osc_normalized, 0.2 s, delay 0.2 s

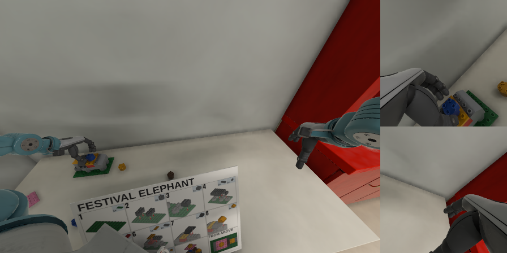R 526 -178 260, 0 0 -100, 100 0 0, 96, tips 15 -12 123, 21 106 124, 4 106 125. L 293 612 103, 4 -11 -99, -92 -38 0, 41, tips 15 -19 124, 24 -74 125, 6 -76 125. Base. Camera 148 34 585, 70 30 -65, 40 -92 0

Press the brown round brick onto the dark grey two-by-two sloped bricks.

[0.000, 0.000, 0.000, 0.000, 0.000, 0.000, -1.00, 0.000, 0.000, 0.000, 0.000, 0.000, 0.000, 0.000, 0.000, 0.000, 0.050, -0.182, 0.007, 0.014, 0.005, -0.102, 0.08, 0.000, 0.000, 0.000, 0.000, 0.000, 0.000, 0.000, 0.000, 0.000, 0.000, 0.000, 0.000]
